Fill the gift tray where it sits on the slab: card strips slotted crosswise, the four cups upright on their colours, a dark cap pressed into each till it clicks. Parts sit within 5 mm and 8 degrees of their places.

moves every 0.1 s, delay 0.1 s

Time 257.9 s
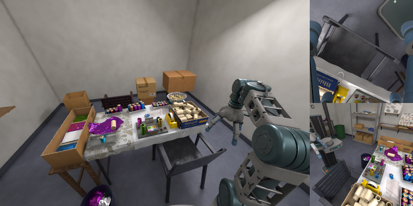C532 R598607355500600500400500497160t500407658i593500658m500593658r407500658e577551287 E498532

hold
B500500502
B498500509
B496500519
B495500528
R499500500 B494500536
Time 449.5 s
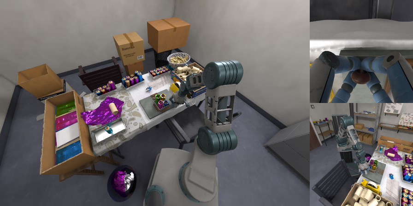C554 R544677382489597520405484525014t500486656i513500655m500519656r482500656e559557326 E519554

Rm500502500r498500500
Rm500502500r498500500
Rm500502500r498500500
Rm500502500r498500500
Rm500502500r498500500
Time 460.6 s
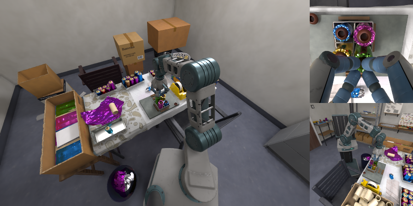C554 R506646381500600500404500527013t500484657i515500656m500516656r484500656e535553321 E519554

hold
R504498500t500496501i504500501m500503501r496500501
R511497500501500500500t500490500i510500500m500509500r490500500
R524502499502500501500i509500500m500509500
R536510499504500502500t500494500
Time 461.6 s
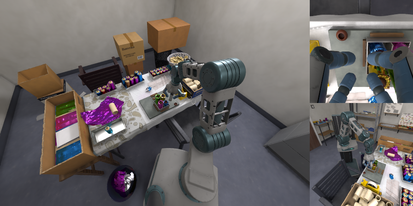C554 R536655381494599511404492527034t500473658i527500657m500527657r473500657e554550316 E519554

R534529499503500502500
R520528499502500501500
R509522499
R503512500
hold
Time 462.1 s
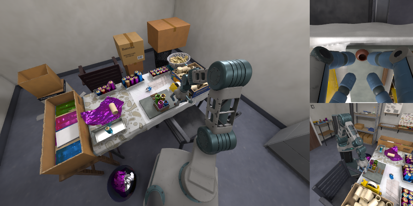C554 R546668380492599513404489526034t500473658i527500657m500527657r473500657e559553321 E519554

hold
hold
hold
R498506500t500502499i497500499m500497499r503500499
R497513500t500507497i490500496m500490496r509500496
R497517500t500503499i496500499m500496499r504500499
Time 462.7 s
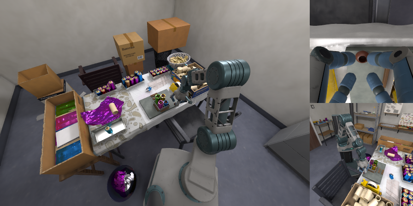C554 R545670380492599514404489526029t500476656i524500656m500524656r476500656e559554322 E519554

R498517500t500506498i491500496m500490496r509500496
R499515500t500496502i504500502m500504502r495500502
R500512500t500497502r496500503
R501509498i506500503
R502506497
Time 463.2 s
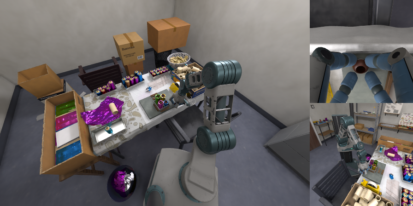C554 R545677380492599513404489526029t500475657i523500657m500523657r476500657e558557327 E519554

R502504496
R502503496
hold
Rr501500499
hold
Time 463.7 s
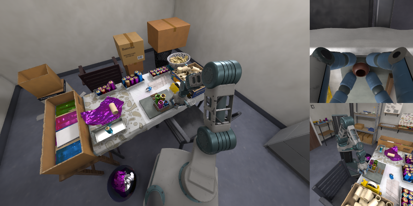C554 R545678379492599514404489526030t500475658i524500657m500524657r474500657e558557326 E519554

hold
Rt500502500i499500501r502500500
Rt500505500i496500500m500496500r505500500
R501501498t500505500i495500500
Rt500505500i494500500m500496500r505500500
R501502498t500500499i498500500m500501500r507500499
Rt500503498i497500498m500497498r505500498
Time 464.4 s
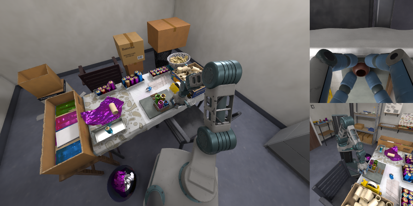C554 R546678379492599515404488526025t500479658i521500658m500523658r475500659e558557326 E519554

R501501498t500506497i493500496m500491496r509500496
R501494498t500509496i488500494m500486494r513500493
R499484499i488500494m500486494r514500493
R495471500i490500495
R490463500499500500500r512500495
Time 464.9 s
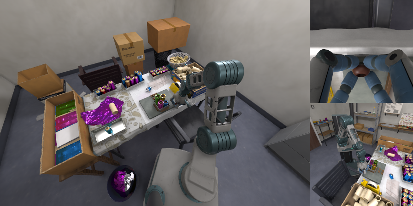C554 R545674379492599514404489526021t500482656i518500656m500522657r478500657e558554322 E519554

R482460501498500499500
R475462502497500498500t500506498
R465466503496500498500
R458471503495500498500
R452476503495500497500
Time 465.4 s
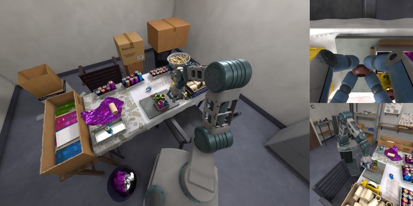C554 R533654379494599510404492527021t500482657i518500656m500522657r478500657e551549316 E519554

R449480503495500497500
R450482503495500497500
R455486503495500498500
R467497502497500498500
R481507501498500499500
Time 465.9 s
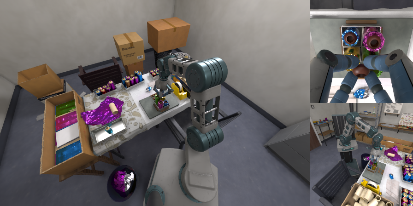C554 R509645381499600501404499527021t500482657i518500656m500522657r478500657e536552320 E519554

R492512501
R498511501
R500507500
R500502499
Ri491501496r513501494
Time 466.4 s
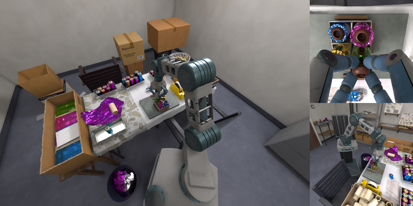C554 R505650381500600500404500527021t500482657i518500656m500522657r478500657e534554322 E519554

Ri491501496r513501494
Ri491501496r513501494
R500496500i491501496r512501494
R499489498i490501495r512501494
R497487492i490501495r512501494
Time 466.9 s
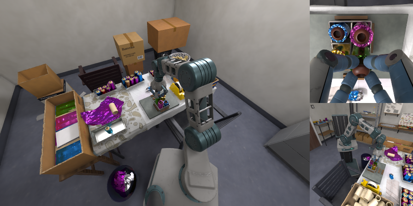C554 R505648380500600500404500527021t500482657i518500656m500522657r478500657e534553321 E519554

R493490483i490502496r512502495
R488500473i491502496m499487494r512502495
R485513466i491502496r512502495
R484523464i491502495r513502494
R486528468i491502495r513502494
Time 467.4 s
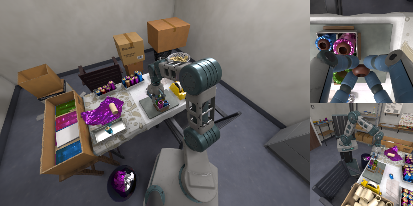C554 R499650367500600500404500527021t500482657i518500656m500522657r478500657e533549314 E519554

R489531473i491502496m499487494r513502494
R492533479i491502496m499487494r513502494
R494533485i491502496m499487494r513502494
R496532490i491502496m499487494r513502494
R498529494i491502496m499487494r513502494
